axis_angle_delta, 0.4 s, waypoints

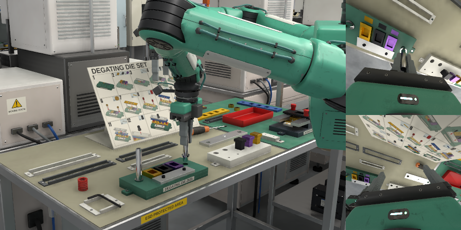R 646 -248 244, -1 0 -100, 0 -100 0, 110. L 485 13 102, 0 0 -100, -26 -97 0, 15. Base. Camera 181 1216 522, 27 -93 -27, -96 -28 1

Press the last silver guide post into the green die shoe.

right position: 0.0 -0.1 0.0; rotation: -0.20 -0.97 -0.11 0.5
left position: -0.2 0.1 -0.8; rotation: -0.33 0.84 0.44 0.4; gripper: 0.0
base: 0.0 0.0 0.0
